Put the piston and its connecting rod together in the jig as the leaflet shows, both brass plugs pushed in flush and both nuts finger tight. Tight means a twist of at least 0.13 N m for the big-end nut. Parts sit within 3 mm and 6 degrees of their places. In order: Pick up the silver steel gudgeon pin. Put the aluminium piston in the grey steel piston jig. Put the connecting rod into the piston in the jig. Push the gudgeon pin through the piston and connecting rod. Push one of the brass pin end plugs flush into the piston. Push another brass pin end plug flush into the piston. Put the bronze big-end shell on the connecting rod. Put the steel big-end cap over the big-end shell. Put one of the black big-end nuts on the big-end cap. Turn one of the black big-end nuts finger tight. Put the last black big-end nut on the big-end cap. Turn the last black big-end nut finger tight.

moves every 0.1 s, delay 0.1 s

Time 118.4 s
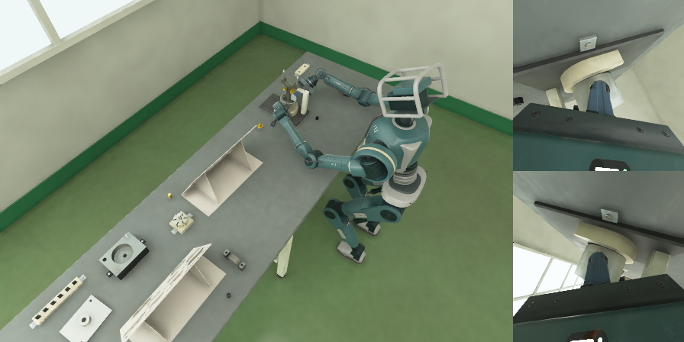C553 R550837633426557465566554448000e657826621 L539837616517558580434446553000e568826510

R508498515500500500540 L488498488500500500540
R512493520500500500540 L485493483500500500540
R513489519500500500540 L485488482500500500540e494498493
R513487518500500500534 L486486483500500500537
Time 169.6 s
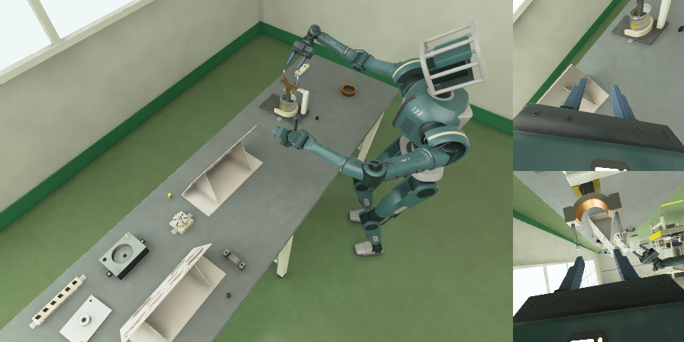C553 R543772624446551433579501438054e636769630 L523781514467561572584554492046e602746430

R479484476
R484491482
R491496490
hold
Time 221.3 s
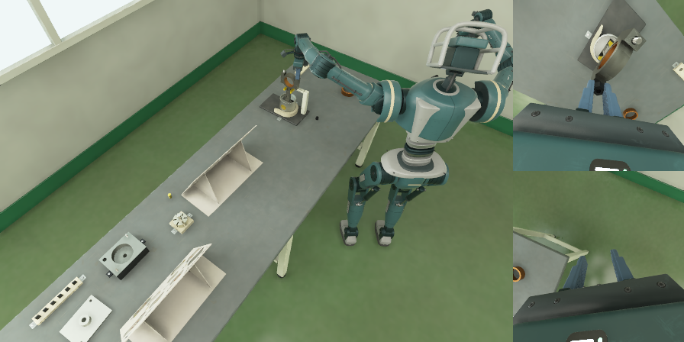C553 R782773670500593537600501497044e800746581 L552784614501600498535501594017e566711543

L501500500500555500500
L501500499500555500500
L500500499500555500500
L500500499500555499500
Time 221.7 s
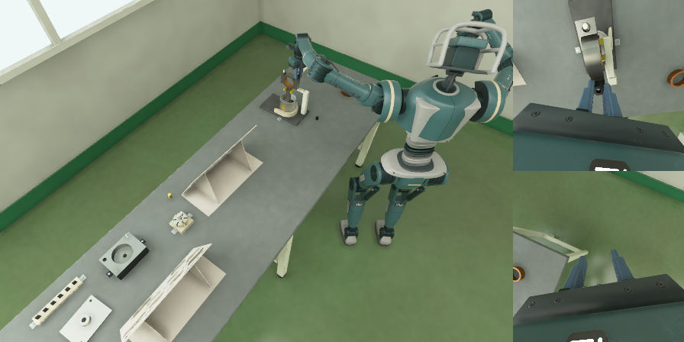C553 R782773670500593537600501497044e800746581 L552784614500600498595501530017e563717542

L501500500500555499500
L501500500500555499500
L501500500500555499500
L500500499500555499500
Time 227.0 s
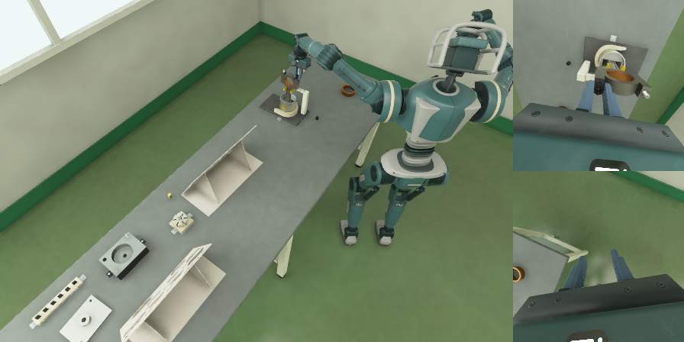C553 R782772670500593537600501497044e800746581 L552784614500600499425501566017e571704546

L501500500500543500500
L500500499499553500500
L500500500499555500500
L500500500500555499500
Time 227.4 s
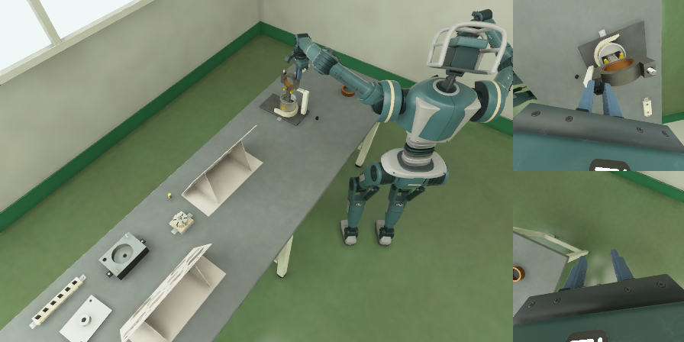C553 R782773670500593537600501497044e800746581 L553784614500600498475502597017e568708545

L500500499500555499500
L500500499500555500500
L500500500500555500500
L500500500500555500500
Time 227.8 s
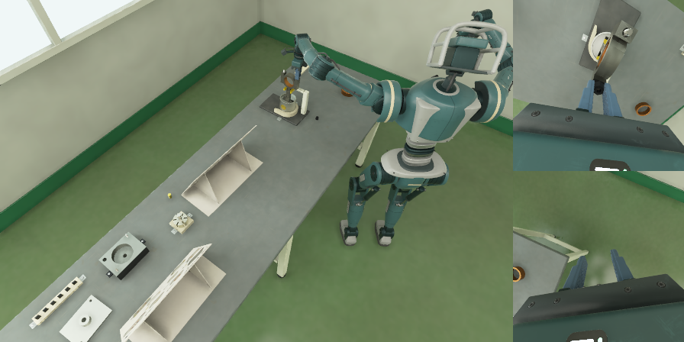C553 R782773670500593537600501497044e800746581 L553785614500600498561501579017e564714542

L500500500500555500500
L501500500500555500500
L500500500501554499500
L500500500501555499500
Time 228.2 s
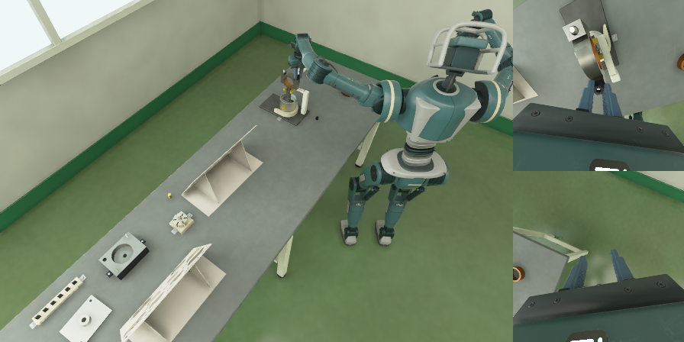C553 R782773670500593537600501497044e800746581 L552785614500600498599500511017e562718542

L500500500500555499500
L501500500500555500500
L501500500500555500500
L501500500500556499500
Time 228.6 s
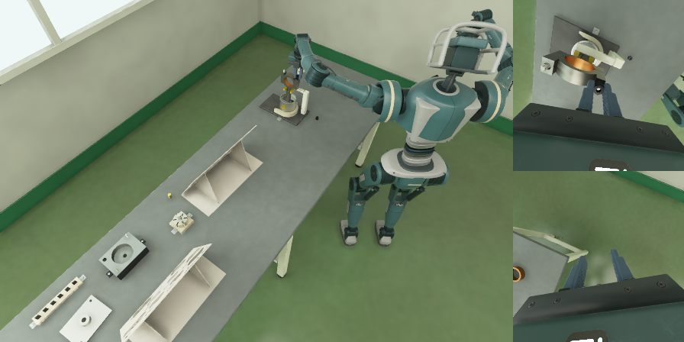C553 R782773670500593537600501497044e800746581 L552785614499600498577499436017e561722541

L501500499500555499500
L501500499500555499500
L501500499500555500500
L501500499500555500500
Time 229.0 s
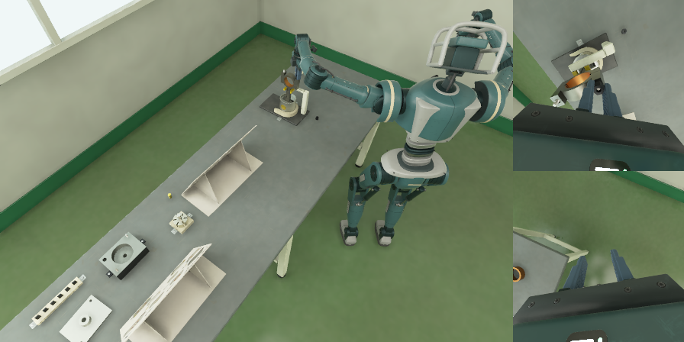C553 R782773670500593537600501497044e800746581 L552785614500600499507499400017e560724540

L501500499499555500500e498508501
L501500499499555500500
L501500499500555499500
L501500499500555499500
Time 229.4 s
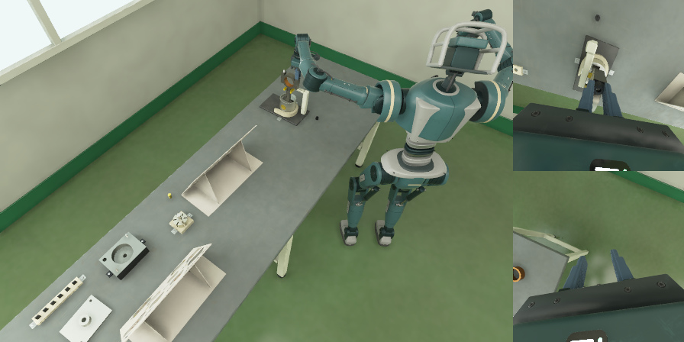C553 R782773670500593537600501497044e800746581 L552785614500600499433499426017e559727540

L500500499500551500500
L500500499500532500500
L501500500500513500500
L501500500
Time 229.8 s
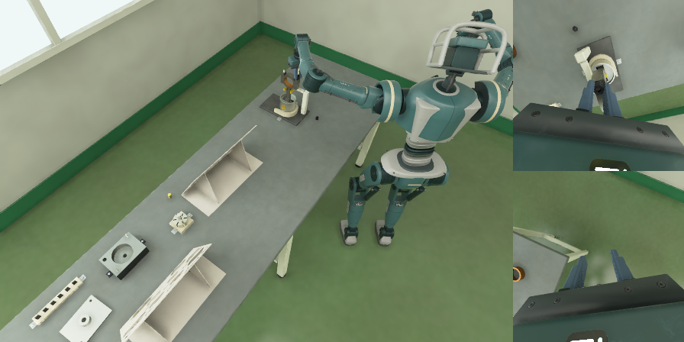C553 R782773670500593537600501497044e800746581 L552785614500600499406500467017e559727540

hold
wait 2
L500500499500499500510
L500500499500497500500
L500500500500491499500
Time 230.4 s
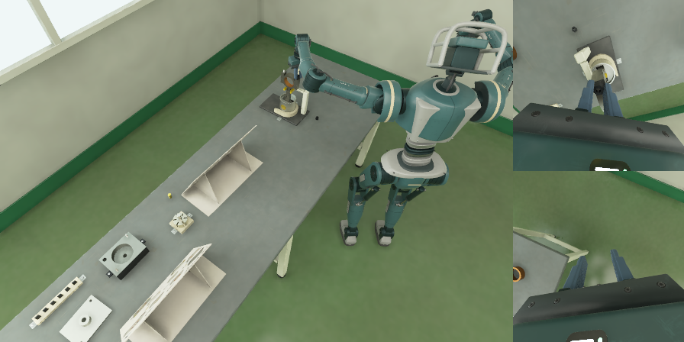C553 R782773670500593537600501497044e800746581 L553785614500600498406499465026e559727540

L500500500500474499500
L500500500499457500500
L500500500499448500500
L500500500500446500500e500499500
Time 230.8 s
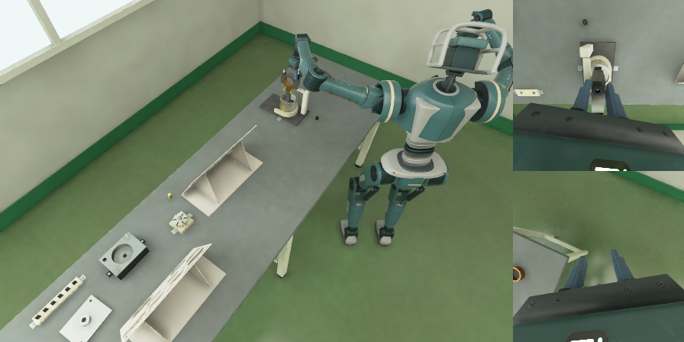C553 R782773670500593537600501497044e800746581 L553785614500600498438499422027e560726541

L500500500500446500500
L500500500500446500500
L500500501500446500500
L500500500500446500500
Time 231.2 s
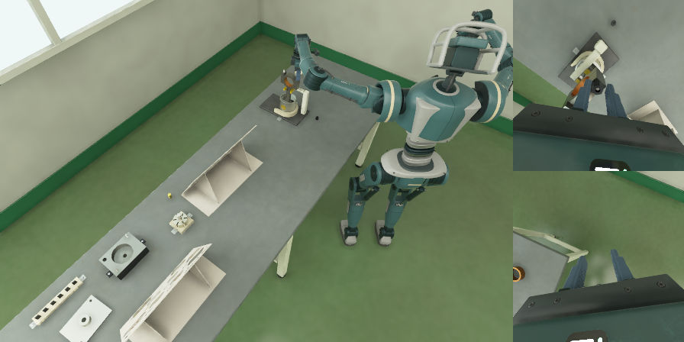C553 R782773670500593537600501497044e800746581 L553785614501600498512498401027e560724541

L500500500500447500500
L500500500500446500500e501497500
L500499500500446500500
L500500500500446500500
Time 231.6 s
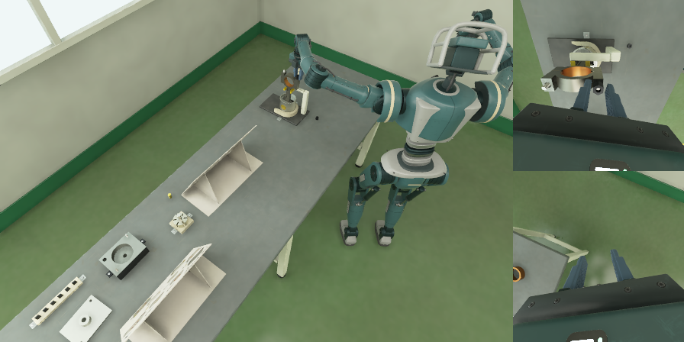C553 R782773670500593537600501497044e800746581 L553785614501600498579498438027e561722541

L500500500499446500500
L500500500499446500500
L500500500500446500500
L500500500500446500500e502495500
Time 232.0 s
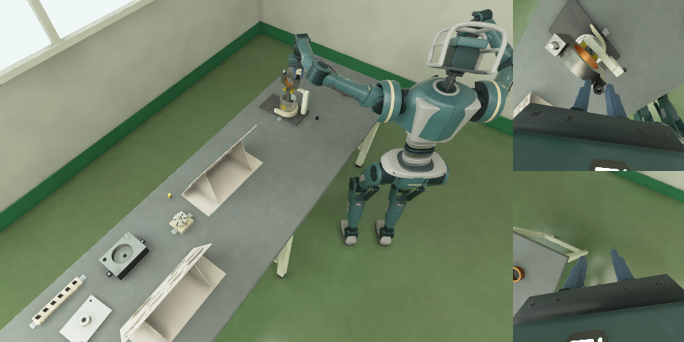C553 R782773670500593537600501497044e800746581 L553785614501600498599500512027e562719541

L500500500500446500500
L500500500500446500500
L500499501500446501500
L500499500500446500500
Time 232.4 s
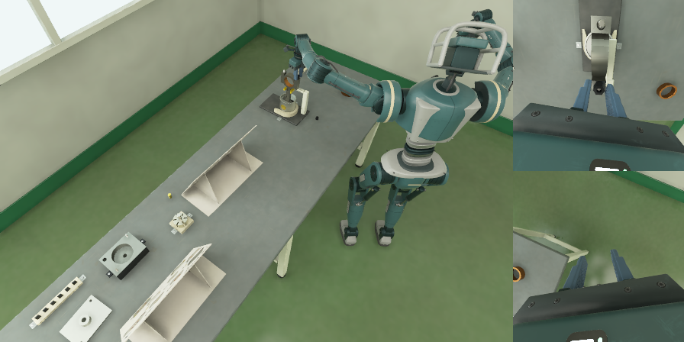C553 R782773670500593537600501497044e800746581 L553785614501600499569501573027e563717542

L500500500500446500500
L500500500500446500500
L500501500500447500500
L500500500500447500500
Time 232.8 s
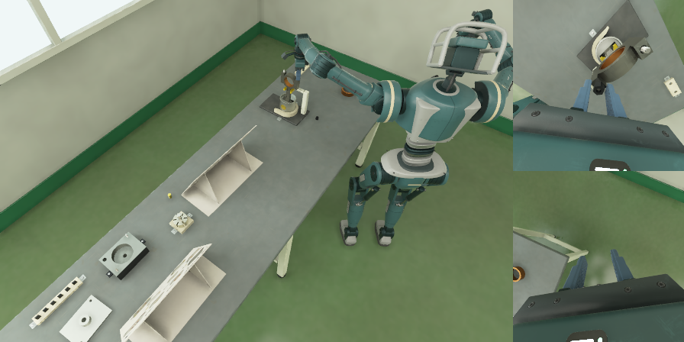C553 R782773670500593537600501497044e800746581 L553785614500600498497502600027e566711543

L500500500500446500500
L500500501500449500485e507491506
L500500500500465499500
L500500500500483499500
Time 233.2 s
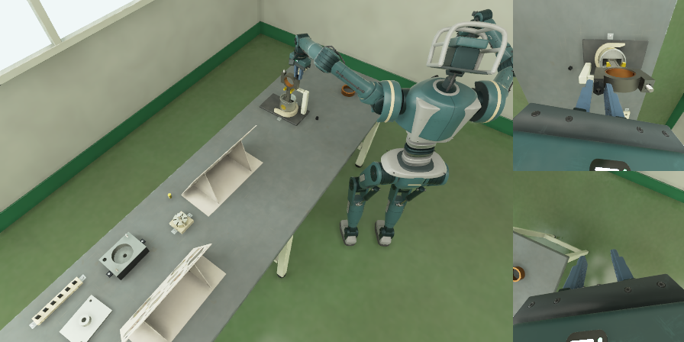C553 R782773670500593537600501497044e800746581 L553785614500600499427501569017e570706546

hold
L500500499499502500500
L500500499499522500500
L500500499500543500500
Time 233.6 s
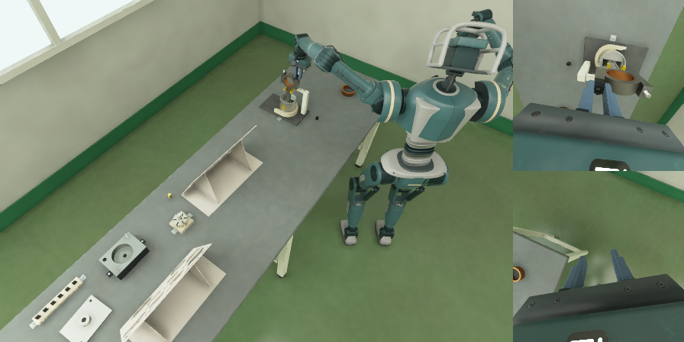C553 R782773670500593537600501497044e800746581 L553785614500600498433501574017e569706545

L500500500500553500500
L500500500500555500500
L500500500500555500500
L500500500500555500500
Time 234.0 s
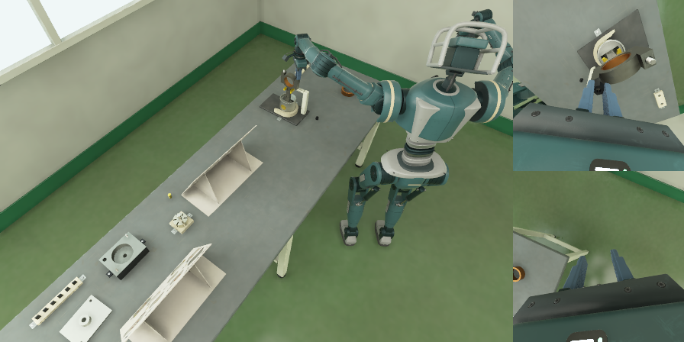C553 R782773670500593537600501497044e800746581 L553785614500600498495502600017e567710544

L500500500500555500500
L500500500500555500500
L500500500500555500500
L500500500500555500500
